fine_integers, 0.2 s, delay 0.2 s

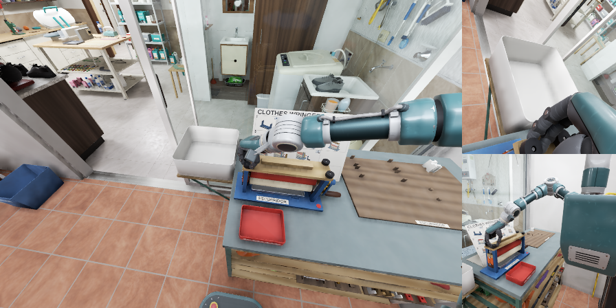R 516 3 197, 1 1 -100, 69 72 1, 15, tips 14 30 123, 24 63 126, 6 57 125, -10 41 57, -21 40 52. Base. Camera 139 8 634, 68 10 -72, 14 -99 0
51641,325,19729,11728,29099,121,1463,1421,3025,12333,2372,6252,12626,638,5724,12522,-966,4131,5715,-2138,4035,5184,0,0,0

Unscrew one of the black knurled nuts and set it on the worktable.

51192,432,19921,4988,31010,188,0,1728,4757,11703,2104,4512,12009,553,4569,11948,-1064,4247,5603,-2119,4081,5144,-27,10,3
